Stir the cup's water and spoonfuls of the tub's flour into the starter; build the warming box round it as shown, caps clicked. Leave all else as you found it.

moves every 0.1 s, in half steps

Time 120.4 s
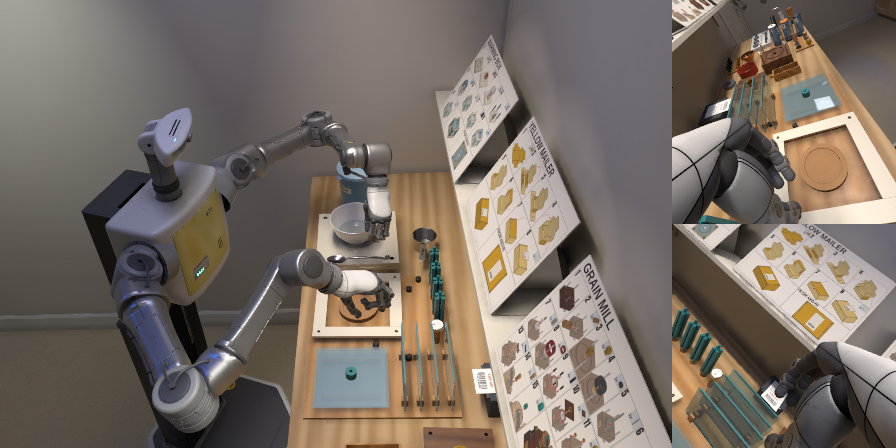C539 R501766506517599504596483524039t514523634i526579635m507579635r489544571e409750436 L505797610480597512475483595022t515469634i524431636m507430635r489430631e469762704

L481424424508478501500
L481426421508478501500
L480426419507478499500
L479426420507478499500
L474428421508476497500
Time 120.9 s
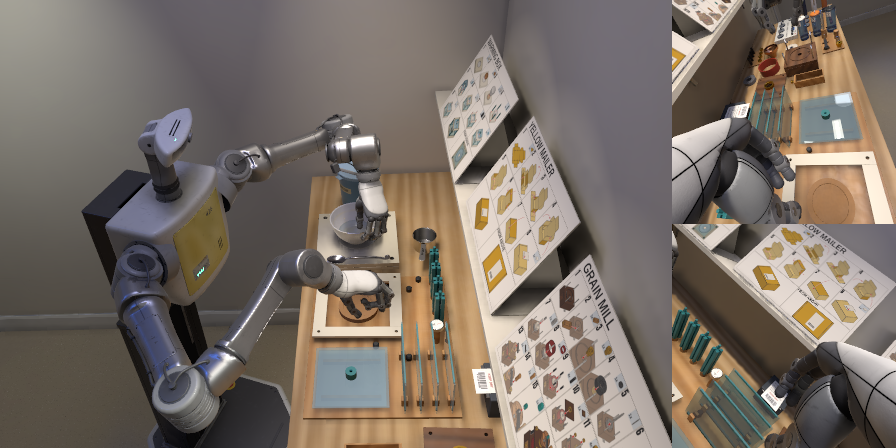C539 R501767506517599504596483524039t514523634i526579635m507579635r489544571e409750436 L500779591477596515458476587022t515469634i524431636m507430635r489429631e486755684

L472432418506474495500
L469434418507474492500
L469436418505474491500
L468438416501472489500e528428402
L466442415500472487500e517416408
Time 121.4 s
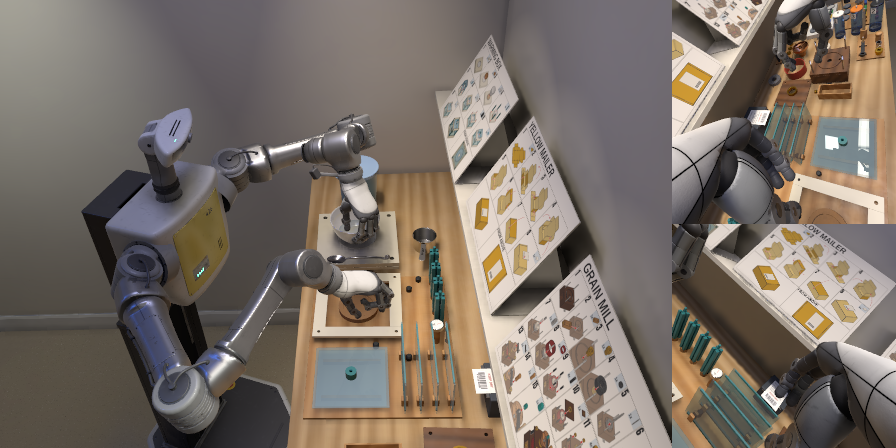C539 R501767505517599504596483524039t514523634i526579635m507579635r489544571e409750436 L492759566479597515434475570022t515469634i524431636m507430635r489429631e498739658

L465446413495472484500e506412414
L468450413492472481500e499418414
L472456415488474479500e491424421
L476462420484474477500e485430425
L478470426483476475500e483442429
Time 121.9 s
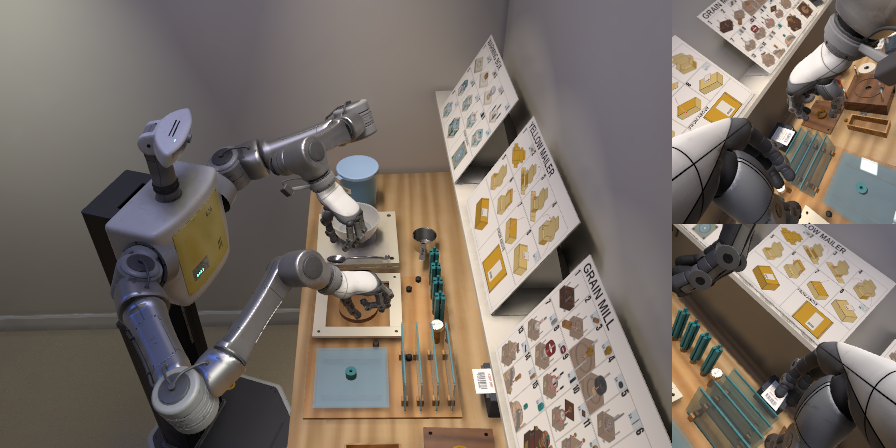C539 R501767505517599504596483524039t514523634i526579635m507579635r489544571e409750436 L485747542494600505415493551022t515469634i524431636m507430635r489429631e497716634

L481476434483480475500e478444436
L485480445487482477500e479452443
L488484459490486480500e479460453
L491490472492490486500e481468469
L493494485494492492500e485478481
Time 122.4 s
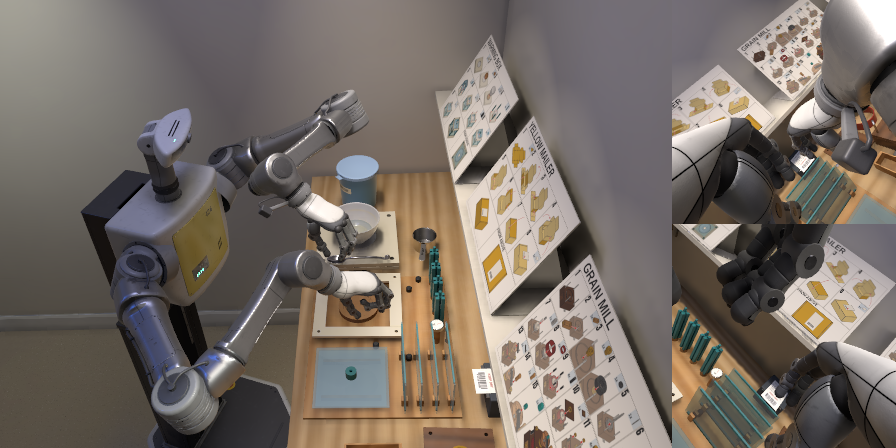C539 R501767505517598505595483524039t514523634i526579635m507579635r489544571e409750436 L483742527513599496408513538022t515469634i524431636m507430635r489429631e490702620

L496496495496496495500e493490491
hold
hold
hold
hold
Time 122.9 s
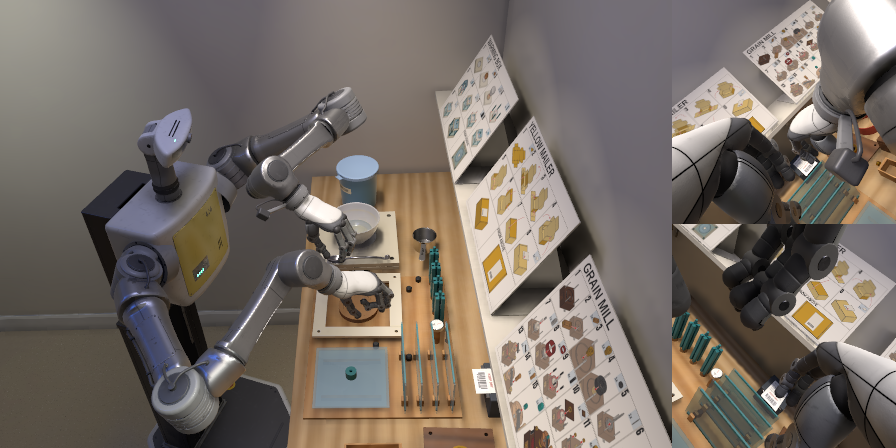C539 R501766505517598505595483524039t514523634i526579635m507579635r489544571e409750436 L482741526516599494408517535022t515469634i524431636m507430635r489429631e489700619

hold
L498500507
hold
hold
hold
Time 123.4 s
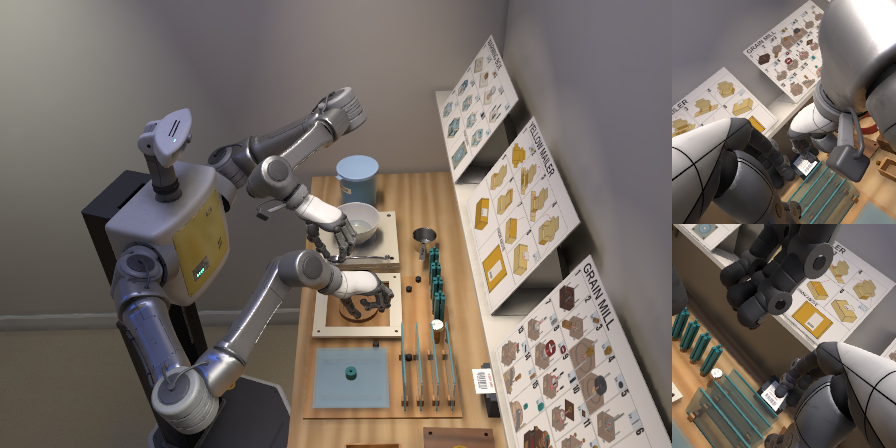C539 R501766505517598505595483524039t514523634i526579635m507579635r489544571e409750436 L482742526516599494408517535022t515469634i524431636m507430635r489429631e489700619

hold
B495504506
B487512517
B478520529
L495492519 B470527540
